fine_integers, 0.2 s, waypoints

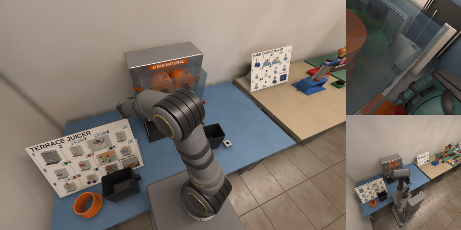R 591 107 299, 98 -21 5, 2 -14 -99, 14, tips 15 25 104, 18 51 105, 3 51 105. Base. Camera 10 132 786, 60 -23 -77, -36 -93 0
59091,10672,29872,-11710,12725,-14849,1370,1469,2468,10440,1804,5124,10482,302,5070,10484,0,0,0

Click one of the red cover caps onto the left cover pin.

59799,10668,29883,-11713,12708,-14846,0,1370,3918,9991,1705,4474,10235,376,4425,10221,-5,0,0
